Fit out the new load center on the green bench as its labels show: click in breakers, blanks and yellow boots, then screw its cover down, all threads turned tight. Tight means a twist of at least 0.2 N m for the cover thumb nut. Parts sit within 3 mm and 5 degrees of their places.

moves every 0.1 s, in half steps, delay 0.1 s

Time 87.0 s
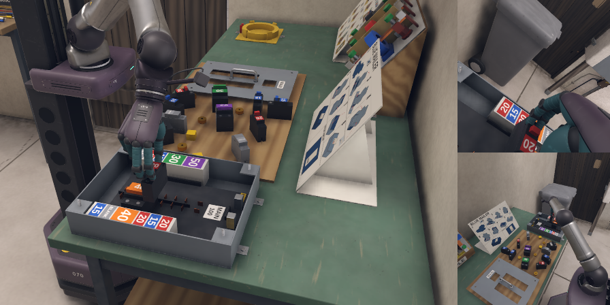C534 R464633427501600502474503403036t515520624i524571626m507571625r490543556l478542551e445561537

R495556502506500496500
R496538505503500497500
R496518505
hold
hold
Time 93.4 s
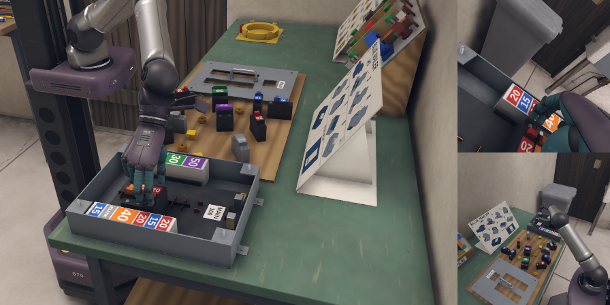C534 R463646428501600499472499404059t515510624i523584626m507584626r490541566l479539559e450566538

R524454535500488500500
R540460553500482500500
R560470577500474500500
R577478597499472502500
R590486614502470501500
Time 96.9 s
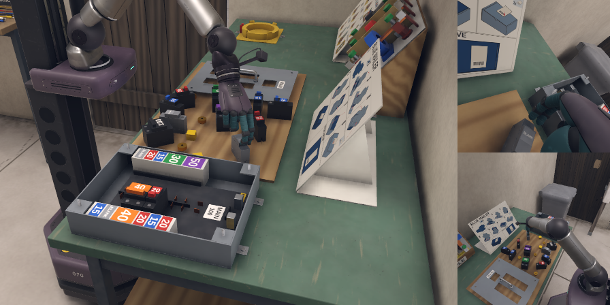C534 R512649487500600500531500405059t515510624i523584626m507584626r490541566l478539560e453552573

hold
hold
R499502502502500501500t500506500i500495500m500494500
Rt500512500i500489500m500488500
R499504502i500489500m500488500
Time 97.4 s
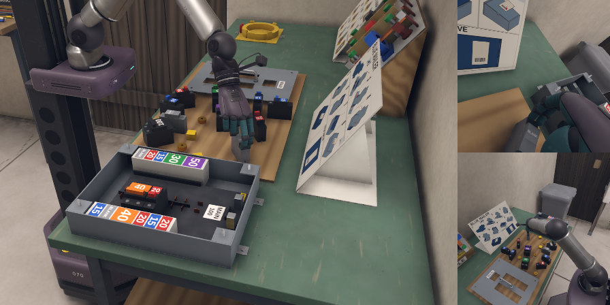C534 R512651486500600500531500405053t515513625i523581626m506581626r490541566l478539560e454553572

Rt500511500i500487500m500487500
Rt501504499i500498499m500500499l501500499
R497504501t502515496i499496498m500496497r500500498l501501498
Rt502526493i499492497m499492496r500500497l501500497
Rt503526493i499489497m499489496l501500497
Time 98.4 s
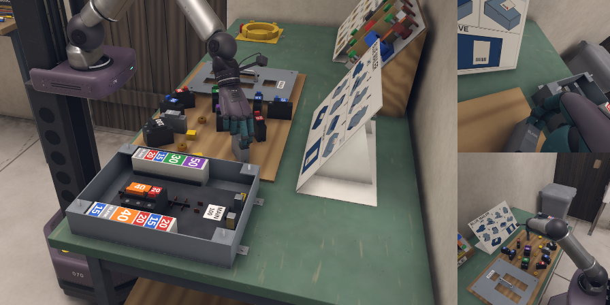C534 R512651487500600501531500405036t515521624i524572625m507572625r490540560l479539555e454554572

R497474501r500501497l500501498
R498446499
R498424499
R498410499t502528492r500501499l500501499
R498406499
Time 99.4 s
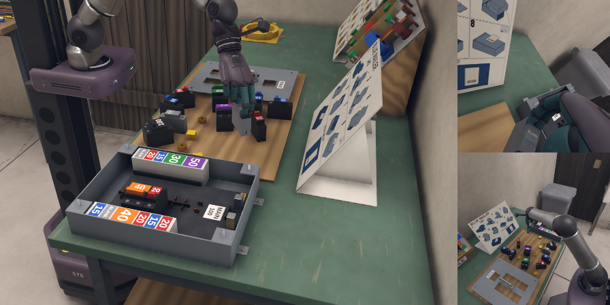C534 R512628487500600500531500405036t515521624i524572625m507572625r490543556l478542551e446545575

R498498499
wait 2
R487490494500504500500
R474482489500508500500
R452478479500516500500
R429482467500522500500
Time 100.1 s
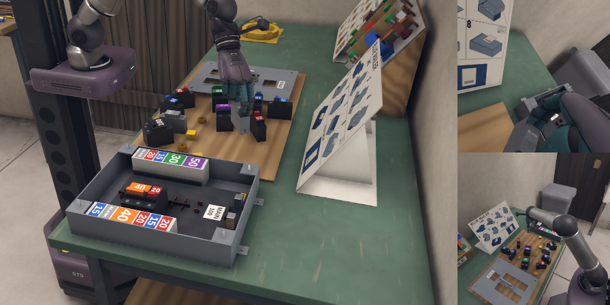C534 R511626486500600500529500404036t515521624i524572625m507572625r490543556l478542551e445545575

R403486453500526500500
R381492443500530500500
R365494434499530502500
R358496431499532502500
R355498432499532502500
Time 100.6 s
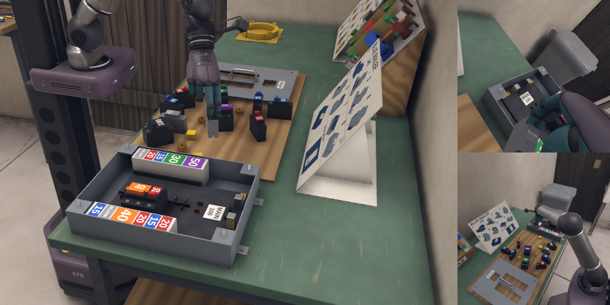C534 R490624476500600500511500401036t515521624i524572625m507572625r490543556l478542551e440541574

R355500432500532500500
R357506433500532500500
R362514435500530500500
R379518442500530500500
R398522453499528502500
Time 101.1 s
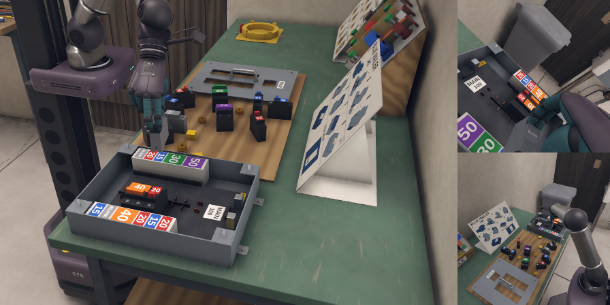C534 R460625462500600500487500401036t515521624i524572625m507572625r490543556l478542551e436540568

R427520468499522502500
R451514478499516502500
R473506488
hold
hold
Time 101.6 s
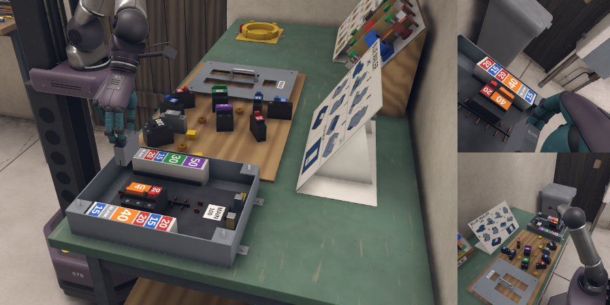C534 R445629455499600501472500404036t515521624i524572625m507572625r490543556l478542551e437542562

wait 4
R501498503
hold
hold
hold
R498516505496502498500
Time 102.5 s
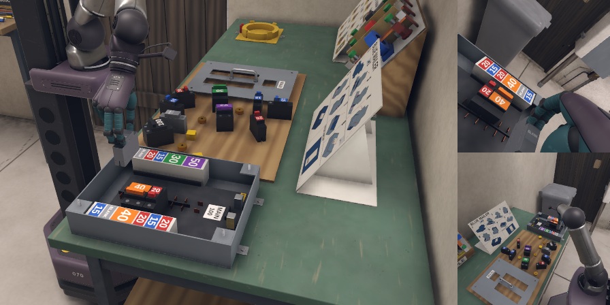C534 R445629455499600500472500404036t515521624i524572625m507572625r490543556l478542551e438542562

R499534508492502499500
R500552511489502500500
R499560508488502501500
R498562505490500502500
R497556503492500503500
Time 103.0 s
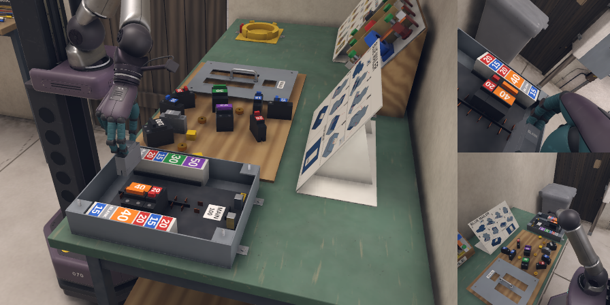C534 R445638456499600494471494404036t515521624i524572625m507572625r490543556l478542551e442545563

R497538501
hold
hold
hold
hold
R500502500
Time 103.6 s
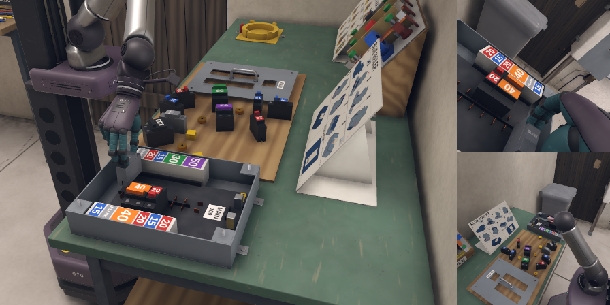C534 R444644456498600492471491405036t515521624i524572625m507572625r490543556l478542551e447549563

R498506499500498500500
R498510499
R498512499
R499512502
R499508506
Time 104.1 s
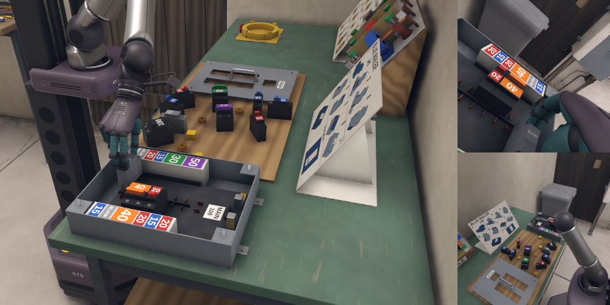C534 R445646455497600492472492404036t515521624i524572625m507572625r490543556l478542551e447549562

R500506509503500499500
R498504504505500498500
R497506497510500498500
R496510494512500497500
R497510492512500497500t504528492m499485495
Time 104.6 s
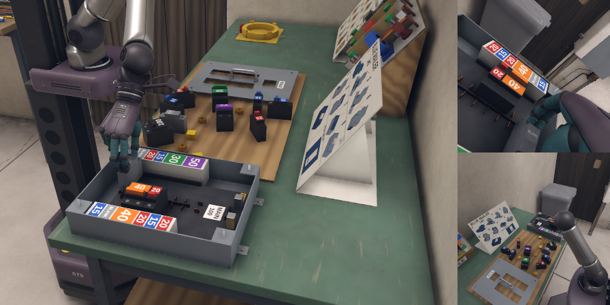C534 R445648455498600495472495404036t515521624i524572625m507572625r490543556l478542551e447549560

R496512494510500498500
R497512497
R498512499
R499516502
R499522502
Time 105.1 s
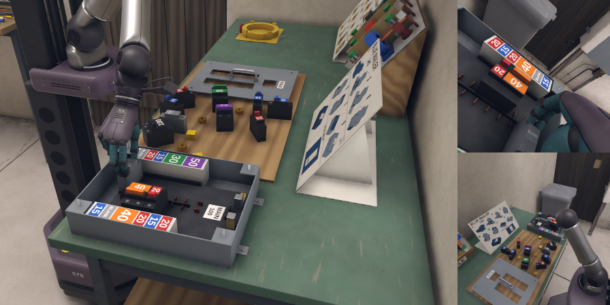C534 R444649454500600500472500404036t515521624i524572625m507572625r490543556l478542551e444549555

R499526502
R499530502t502528492m499487496
R499500497500500500500
R499500502
hold
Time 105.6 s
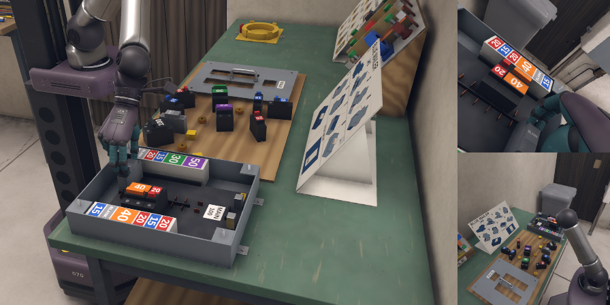C534 R444649454500600500472500404036t515520624i523572625m506571625r490543556l478542551e444549555

hold
R497500501500500500500
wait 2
R498496504
R498490504
R499488502
hold
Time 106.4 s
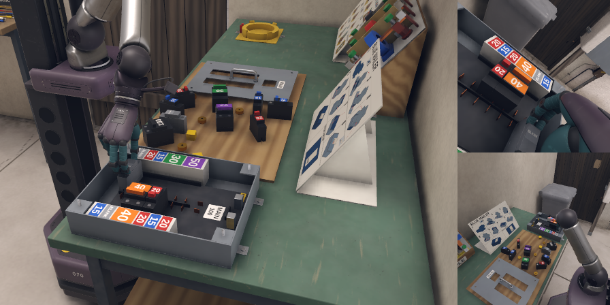C534 R444649454500600500472500404036t515521624i524572625m506572625r490543556l478542551e444549556

R497490501
hold
hold
hold
hold
hold
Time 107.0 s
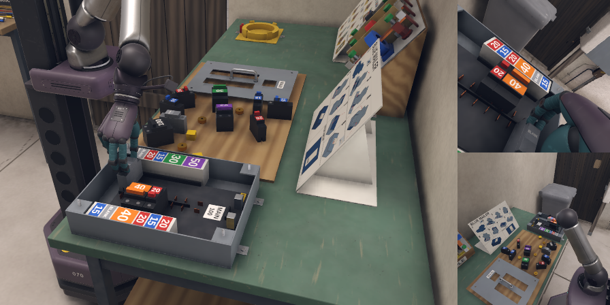C534 R444648454500600500472500404036t515521624i524572625m506572625r490543556l478542551e443548556

R499502502
R499506502
R499510502
R497512501
R497512501
R499516502
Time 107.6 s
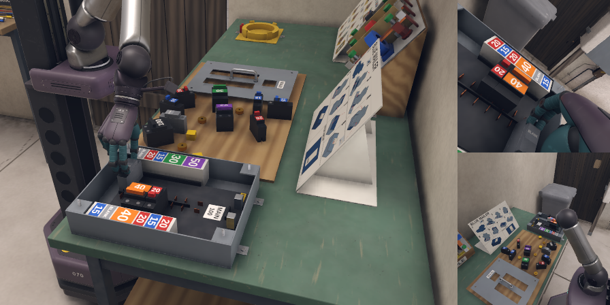C534 R444649454500600500472500404036t515521624i524572625m506572625r490543556l478542551e444549556

R499520502
R499524502
R499528502
R497532503
R498536504
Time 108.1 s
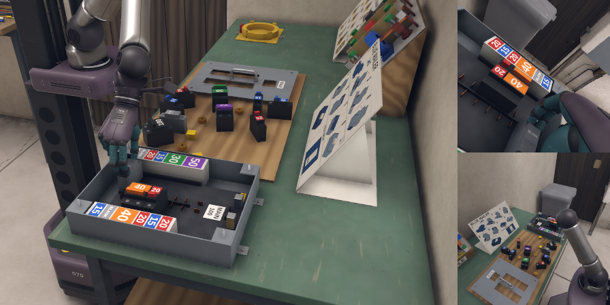C534 R444649454501600499472500404036t515520624i524572625m506572625r490543556l478542551e444549555

R498540504
R499502497500500500500
hold
hold
hold
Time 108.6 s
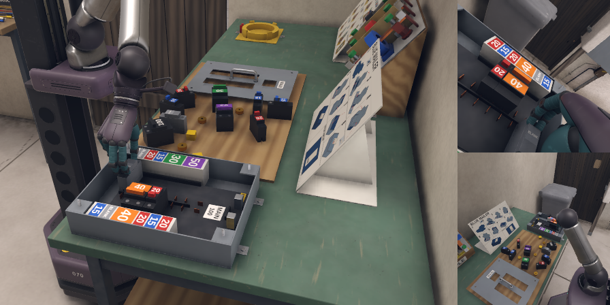C534 R444649454501600500472500404036t515520624i523571625m506571624r490543556l478542551e443549555

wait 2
R501494498
R501488498
hold
R498488499
hold
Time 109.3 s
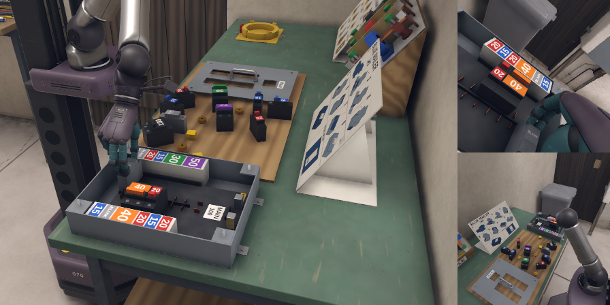C534 R445648454501600500472500404036t515520624i524572625m506571625r490543556l478542551e443548555

hold
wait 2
R498502499
R498506499
R500510500
R498512499
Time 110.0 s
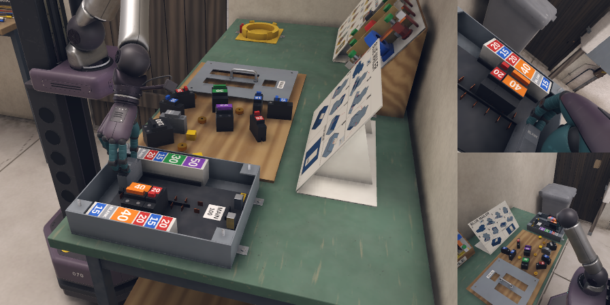C534 R445648454501600500472500404036t514520624i524572625m506571625r490543556l478542551e443548555

R498512499
R498514499
R500518500
R500522500
R500526500
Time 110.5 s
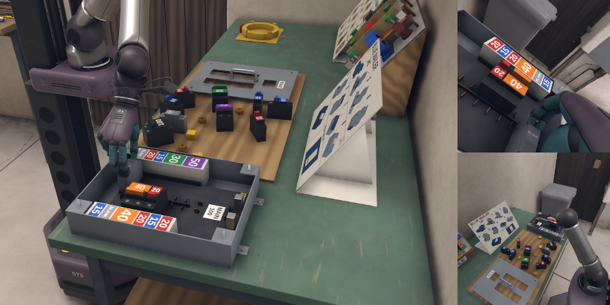C534 R445649454501600500472500404036t514520624i523571625m506571625r490543556l478542551e443549555

R498530499
R497534501
R497538501
R499542502
R499546502
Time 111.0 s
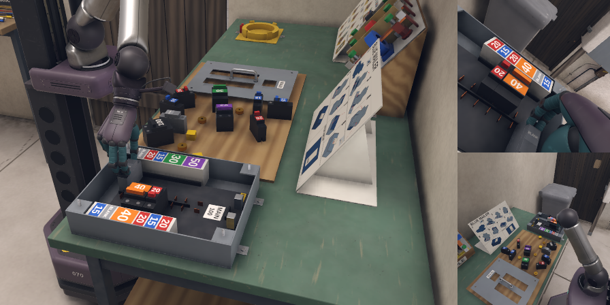C534 R445649454502600500472500404036t514519624i523570625m506570624r490543556l478542551e443549554

R501502498500500500500
R500502500501500503500
hold
hold
hold
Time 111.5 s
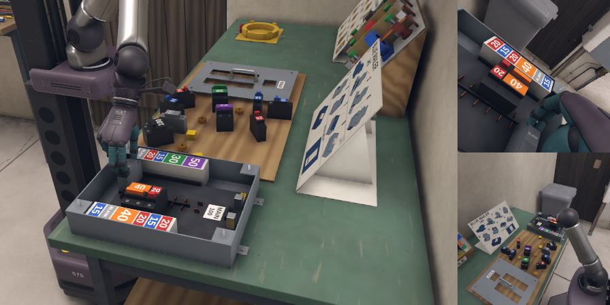C534 R444649454502600501472501404036t514519624i523570625m506570624r490543556l478542551e443549554

hold
R500494500499500502500
R499486502
hold
R500486500
hold
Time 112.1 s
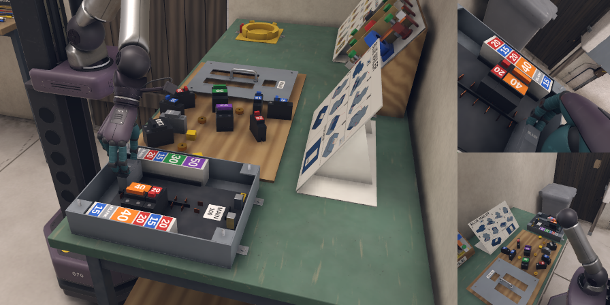C534 R444649454500600501472501404036t514520624i523571625m506571625r490543556l478542551e443549555

hold
R499498502500500500500
hold
hold
hold
R499498502
hold
hold
hold
Ri499487497m500486495
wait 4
R499496502t502516497i499493499m499492498
R500490500498500499500t500501500i500499500m500499500
R500486500t500498500i500502500m500502500
Rt500497500i500504500m500504500
Rt501492500i500509500m500509500r500499502l500499501
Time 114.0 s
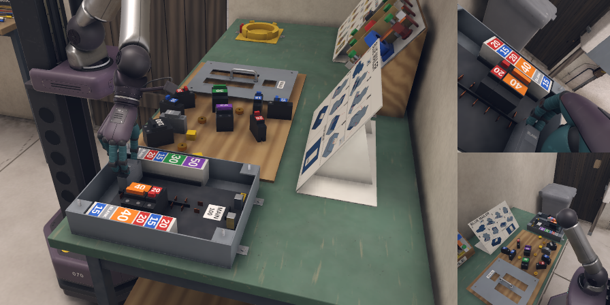C534 R445648454500600500472500404040t514517624i524572625m506572626r490543556l478542551e444549555

R497498501t501491500i500510500m500510500r500499504l500498504
Rt501494500l501497504
Rt500498500r500499506l501499505
Rt500501500
Rt500501500r500499505l500500503
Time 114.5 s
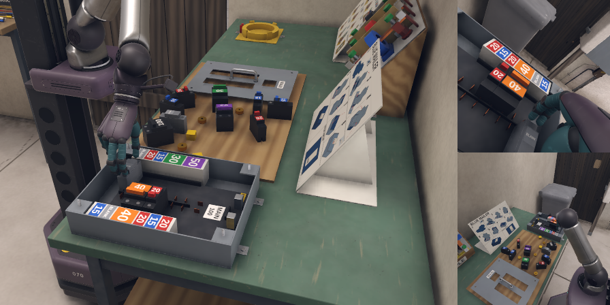C534 R445647454501600500472500404059t515509624i524583625m506583626r490541561l478539555e443548556

Rr500500502
Rr500500502l500500502
hold
R499496502l501500501
R499490502
R497476501
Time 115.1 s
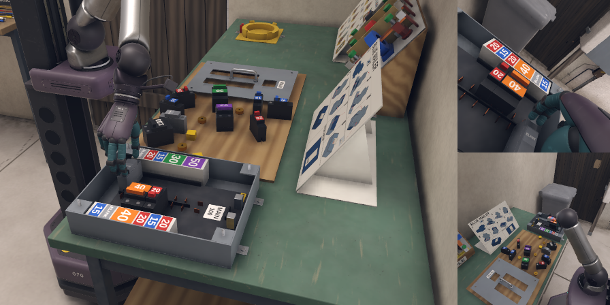C534 R445647454500600500472500404058t515510624i524583625m506583625r490540566l478539559e443548556

R499464506500496500500
R502454516500486500500
R508454536500470500500
R516460564500448500500
R525472596501430498500
